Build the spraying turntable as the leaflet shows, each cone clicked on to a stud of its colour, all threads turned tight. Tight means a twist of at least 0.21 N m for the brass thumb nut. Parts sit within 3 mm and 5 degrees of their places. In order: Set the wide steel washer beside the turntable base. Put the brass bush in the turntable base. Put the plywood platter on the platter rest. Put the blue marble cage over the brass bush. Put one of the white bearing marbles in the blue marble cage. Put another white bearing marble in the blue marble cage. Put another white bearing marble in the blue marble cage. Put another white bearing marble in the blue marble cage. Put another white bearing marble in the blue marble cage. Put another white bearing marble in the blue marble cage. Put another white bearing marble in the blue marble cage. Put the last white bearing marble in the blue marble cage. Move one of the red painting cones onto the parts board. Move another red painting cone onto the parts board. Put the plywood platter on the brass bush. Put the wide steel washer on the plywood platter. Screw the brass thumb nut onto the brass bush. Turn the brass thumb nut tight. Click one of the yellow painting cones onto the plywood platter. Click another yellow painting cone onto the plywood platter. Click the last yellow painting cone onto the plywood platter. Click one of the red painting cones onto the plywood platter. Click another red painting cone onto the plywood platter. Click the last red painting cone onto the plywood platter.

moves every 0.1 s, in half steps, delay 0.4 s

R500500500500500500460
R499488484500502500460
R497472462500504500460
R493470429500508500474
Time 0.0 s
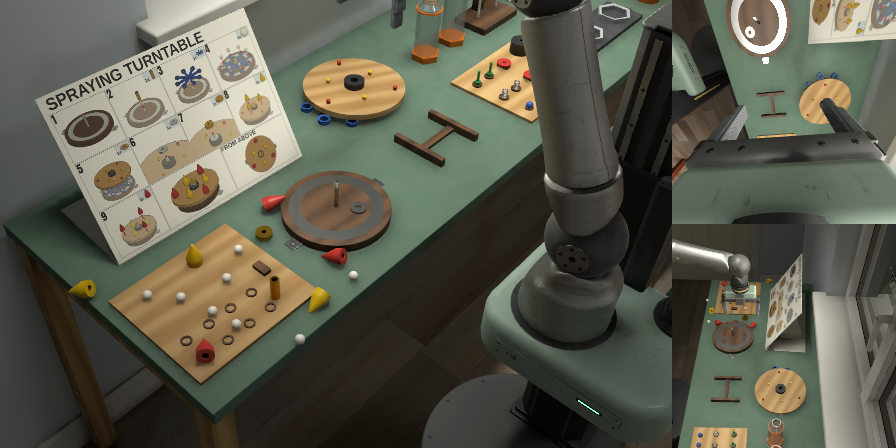C544 R515663552500600500427500568110e565609477

R489484402500514500500
R491512395500514500500
R493544407500512500500
R494576431500508500500
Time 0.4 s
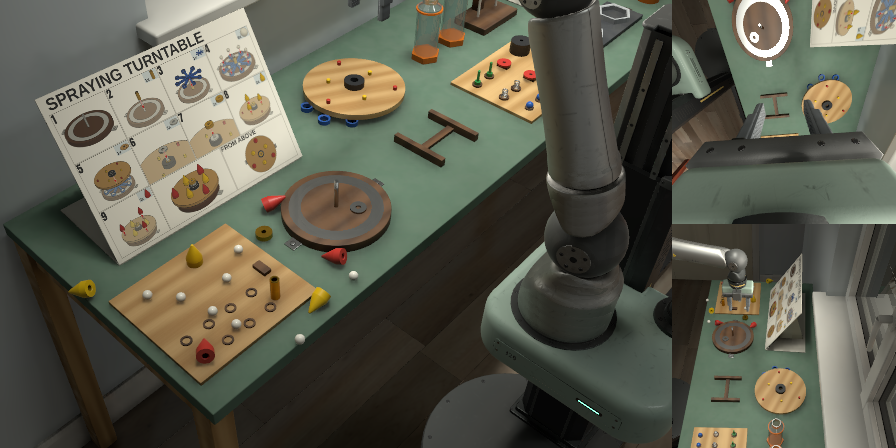C544 R514659546500600500429500570044e567608474

R495598455499504499500
R496612473499504499500
R498616477
R498614477499502501500
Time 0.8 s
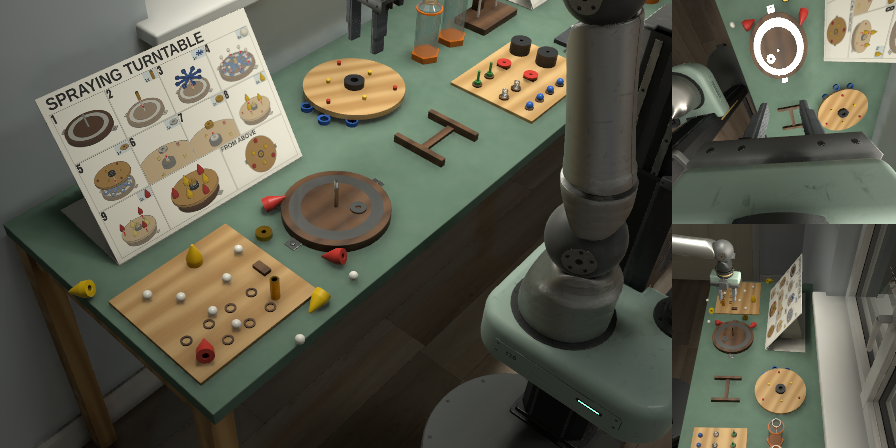C544 R512668523500600501436499577044e580604462

R496612479499504501500
R496610479
R499606479501502501500
R500588483
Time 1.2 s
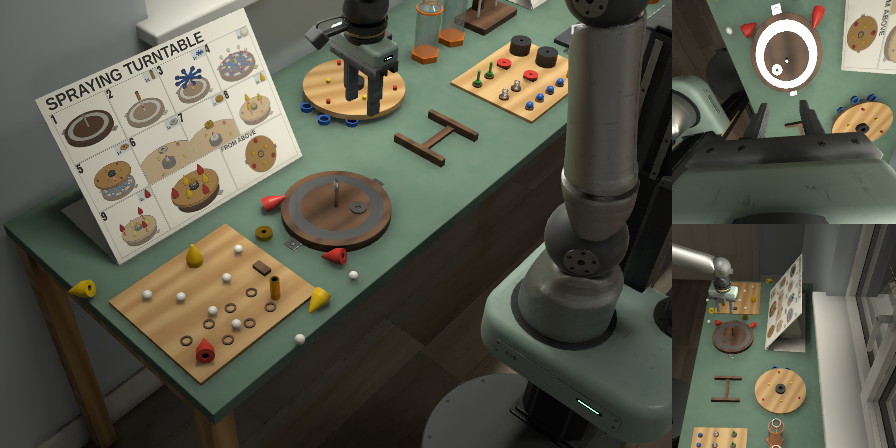C544 R512690518500600500438500578044e579604462

R500560489500502500500
R499532493
hold
R500500500
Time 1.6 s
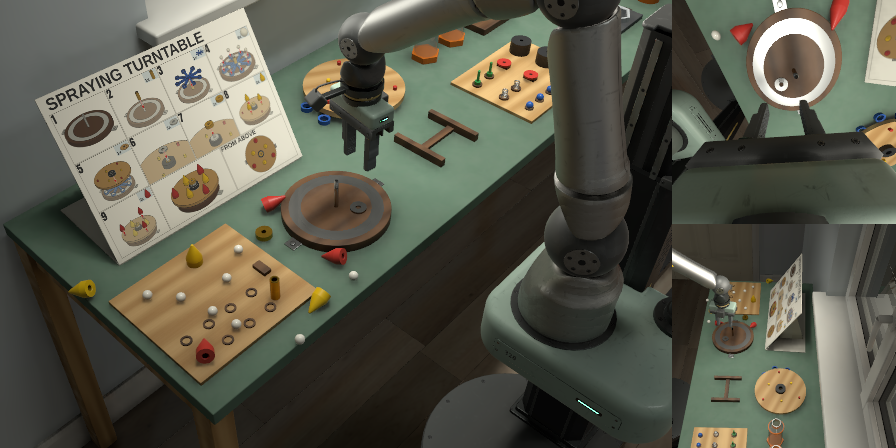C544 R511716513500600500440500580044e569606465

hold
hold
R501526501
R501554501
R500568500
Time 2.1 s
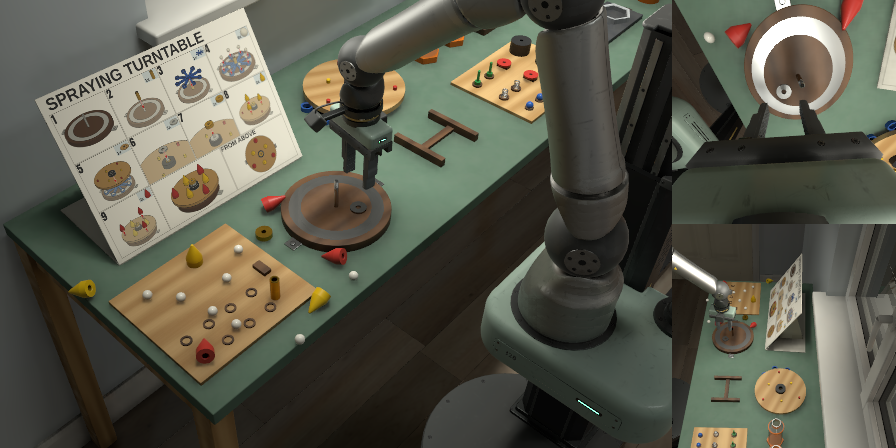C544 R511720512500600500440500580044e567607466

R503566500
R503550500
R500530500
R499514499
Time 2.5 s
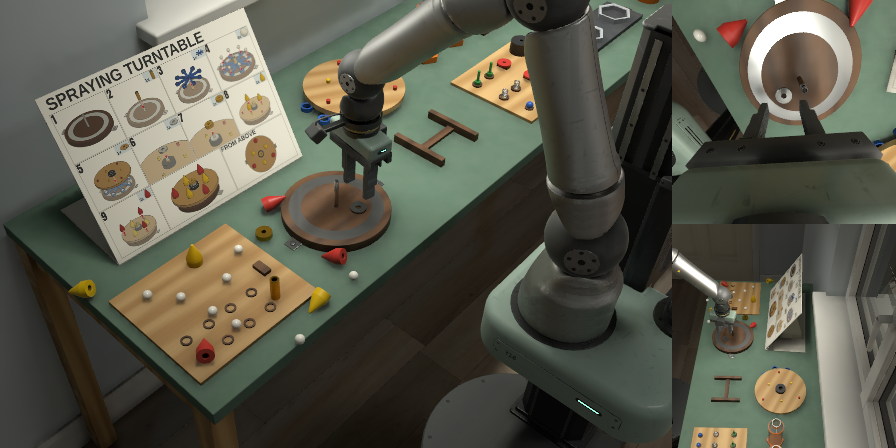C544 R511728512500600500440500580044e563608467

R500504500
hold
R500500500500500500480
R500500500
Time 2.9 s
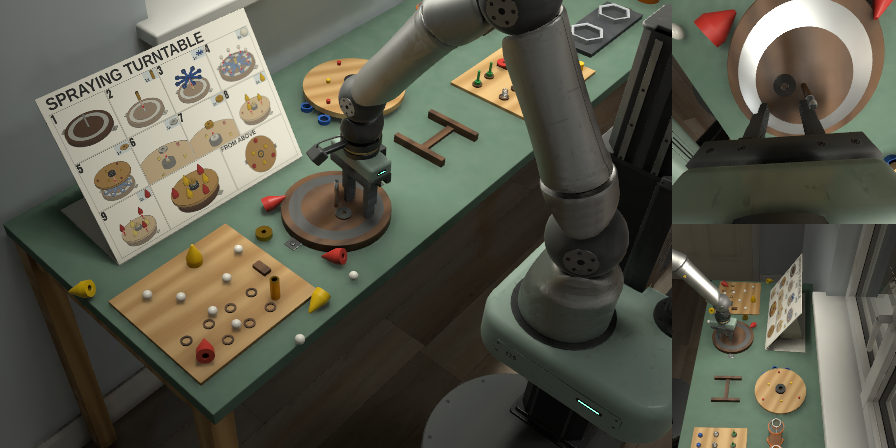C544 R512738512500600500440500580044e556612471

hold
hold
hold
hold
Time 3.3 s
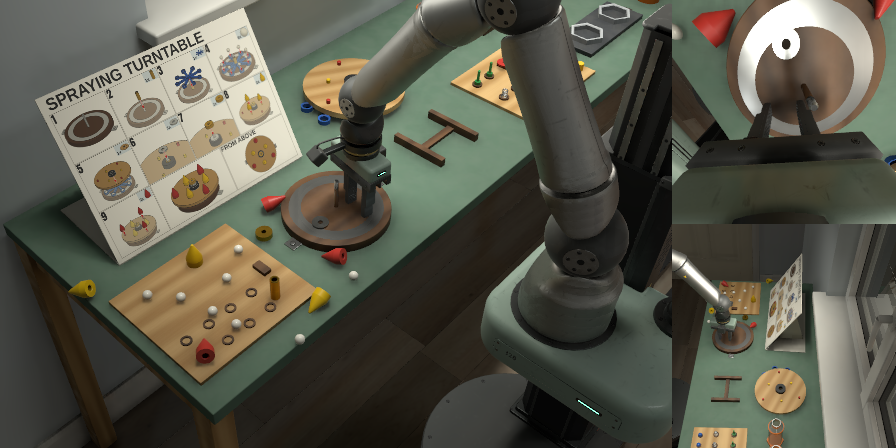C544 R512738512500600500440500580024e556612471

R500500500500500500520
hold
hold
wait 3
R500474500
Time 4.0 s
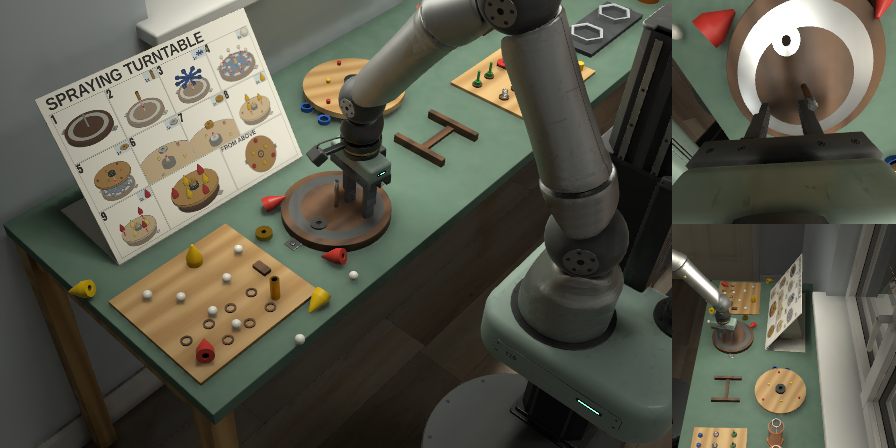C544 R512738512500600500440500580044e556612471

R499444499
R492422494
R479416490
R452440474
R426476457
R423516455
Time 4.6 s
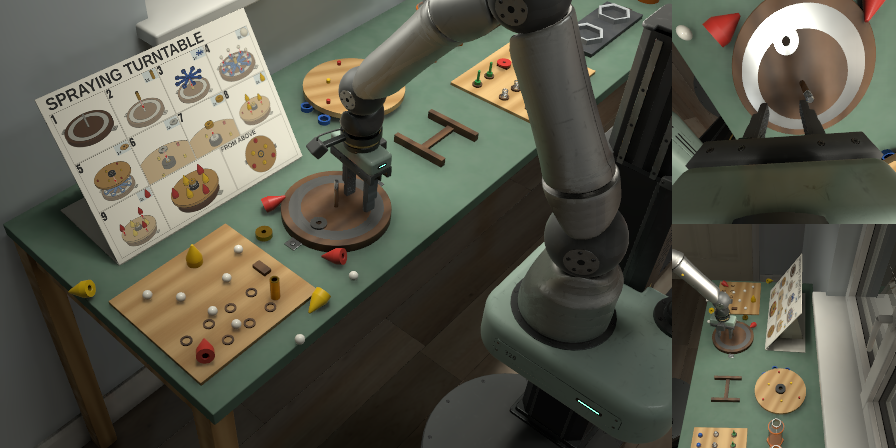C544 R511730512500600500440500580044e563608467

R439542462
R458544476
R476532487
R492516494
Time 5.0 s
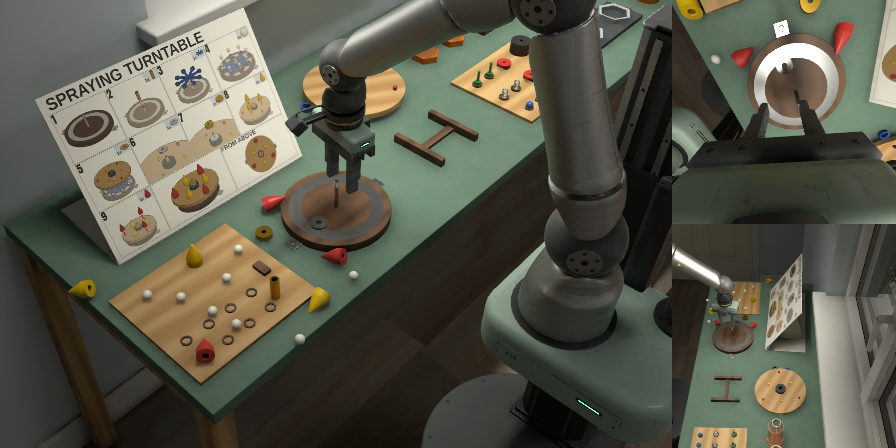C544 R499719505500600500440500580044e560609465

hold
R500500500
hold
hold
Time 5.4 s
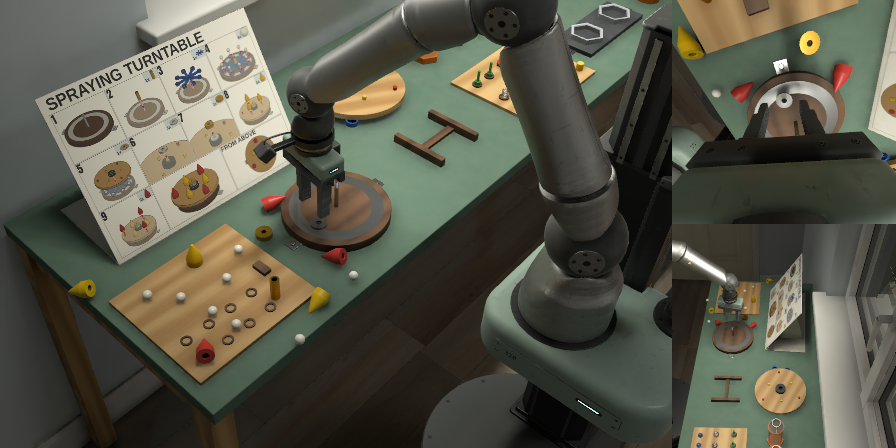C544 R492727500500600500440500580044e553612465

R510524507e495504513
R518546513
R513546510
R504534502
R501518501
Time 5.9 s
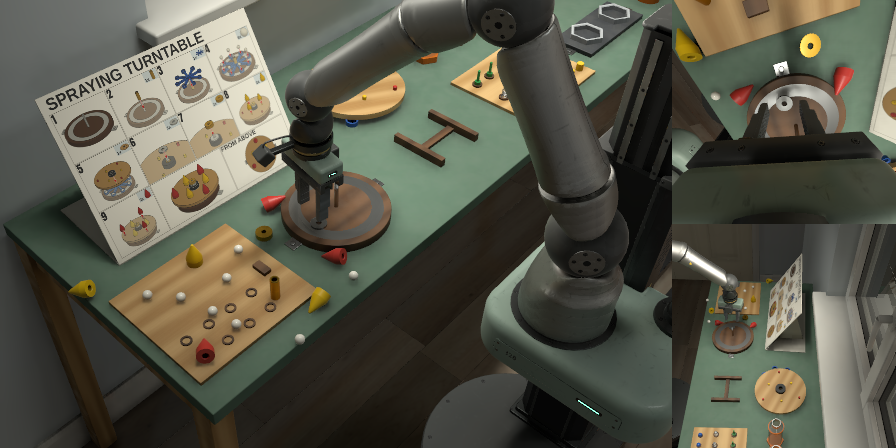C544 R491728500500600500440500580044e552612465

hold
R501500499
R500500500500500500480
R500500500
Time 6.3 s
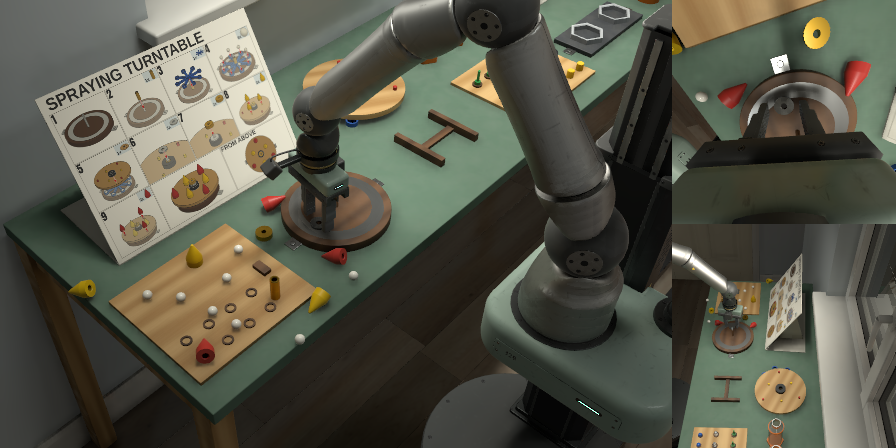C544 R494737502500600500440500580044e548615468

hold
hold
hold
hold
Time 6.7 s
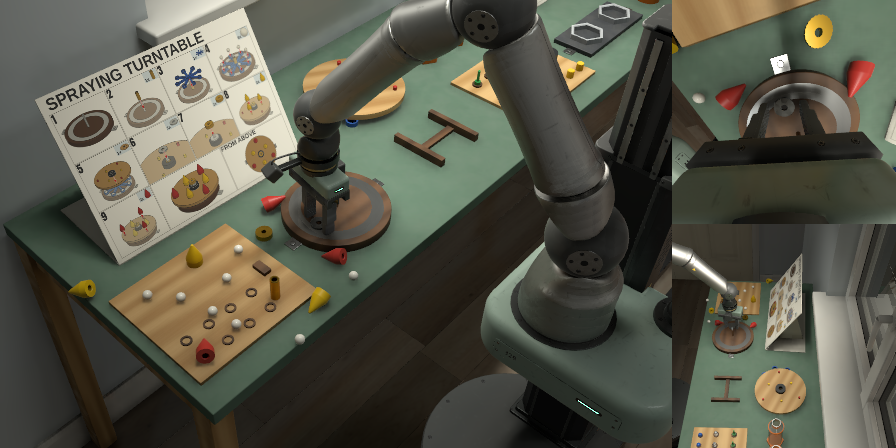C544 R494738502500600500440500580028e548615468

R489474503
R472452508
R439460514
R408482522
R392498526
